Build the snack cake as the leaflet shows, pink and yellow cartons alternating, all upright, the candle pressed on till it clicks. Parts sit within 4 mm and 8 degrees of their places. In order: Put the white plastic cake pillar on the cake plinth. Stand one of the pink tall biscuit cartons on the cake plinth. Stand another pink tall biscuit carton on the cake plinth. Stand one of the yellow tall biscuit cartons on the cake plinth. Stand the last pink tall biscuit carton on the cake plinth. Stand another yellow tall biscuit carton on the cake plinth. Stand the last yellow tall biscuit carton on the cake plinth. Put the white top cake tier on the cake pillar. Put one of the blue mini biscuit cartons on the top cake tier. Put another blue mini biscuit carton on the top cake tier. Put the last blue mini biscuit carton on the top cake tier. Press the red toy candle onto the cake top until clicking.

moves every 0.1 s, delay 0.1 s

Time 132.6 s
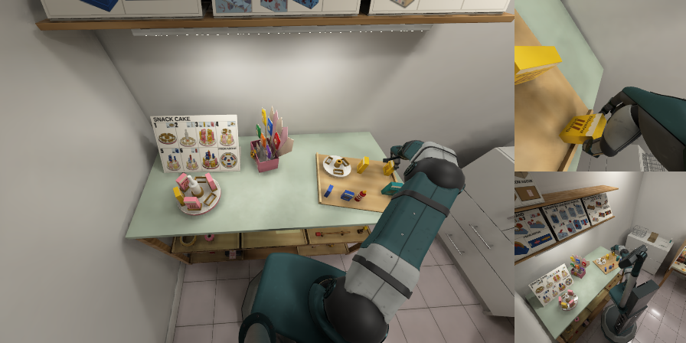C553 R678670391541591492520500598033t515513624i515578626m507544572e603581306 E519554

R498501499499489488500
R498502499499490487500
R498502499499490487500
R498502499499491487500
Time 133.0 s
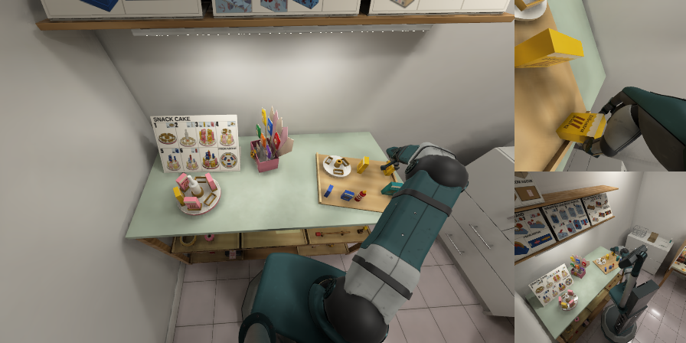C553 R678671391559581499504499600033t515513624i515578626m507544572e602578305 E519554

R498502499500492487500
R498502499500493489500
R499502499500495491500
R499501499500497494500
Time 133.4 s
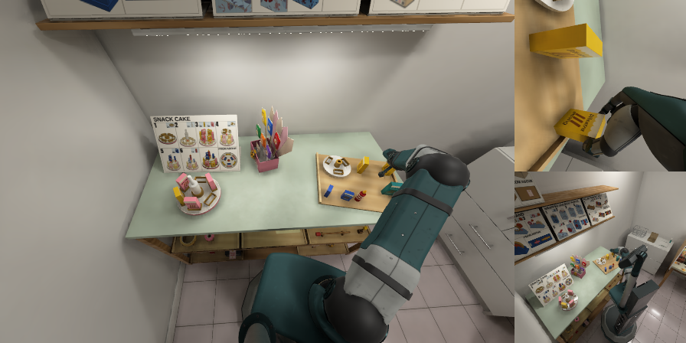C553 R678671390571570505493499600033t515513624i515578626m507544572e601577305 E519554

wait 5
Rt500501500i500499500
R500499500t499500500i500499500
Rt500498500i500502500
R500497500t500495500i500505500
